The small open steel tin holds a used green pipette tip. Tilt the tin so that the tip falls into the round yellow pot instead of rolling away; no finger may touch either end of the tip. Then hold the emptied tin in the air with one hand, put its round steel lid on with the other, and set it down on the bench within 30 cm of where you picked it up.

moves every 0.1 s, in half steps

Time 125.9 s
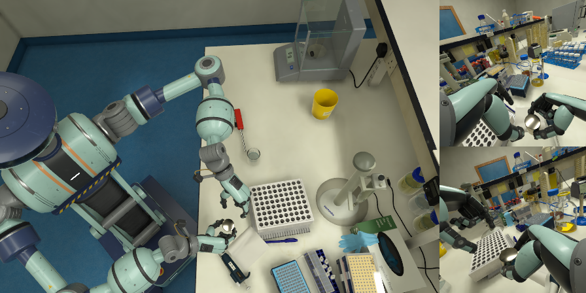C562 R487769317540560570587500451018t521524624i514569625m506545562r490543556e371745260 L494748327487594469414505551033t515487624i515421625m506456574r490460566e473707438

R503520568500490500500 L552458605495500494500t500498500
R505526589500486500500 L554460606495500494500
R506532598500484500500t498526492i505474491 L548464598497500495500
R508536594500484500500 L543466588497500495500
R504546576500488500500 L533474566497500495500
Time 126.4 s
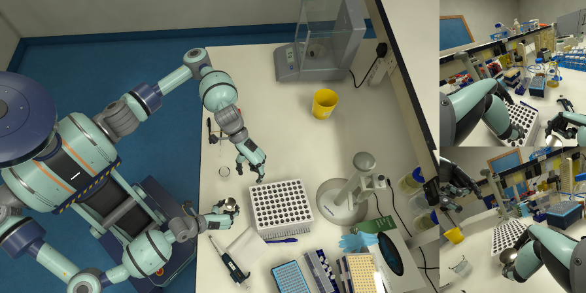C562 R489777340531559574593500462018t518524624i516570625m506545562r490543556e379749271 L508739352491593465414511550032t515486624i515420625m506456574r490460566e461717458

R501556554500492500500 L520484544
R497564532500494500500 L510490522501500498500
R494562515
R492550506 L498498501
R493540504
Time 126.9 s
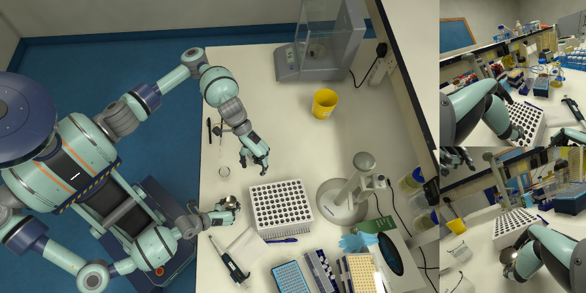C562 R490792345528559575594500465018t516524624i517570625m506545562r490543556e380756278 L510738356493593465414512550032t515486624i515420625m506456574r490460566e458719460

R493526504
R492514506
R492506506
R493502504499500502500
hold
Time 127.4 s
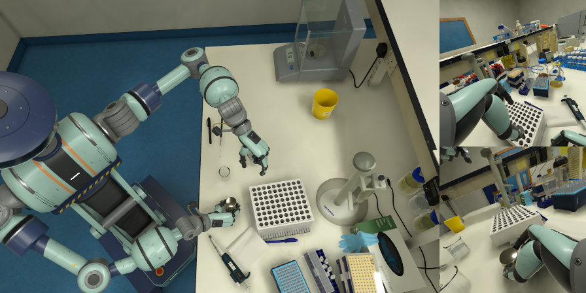C562 R490796345528560575594500465018t516524624i517570625m506545562r490543556e380758280 L510738356493593465414512550032t515486624i515420625m506456574r490460566e458719460

hold
hold
R494500507
R494504507
R492508506
R492508506
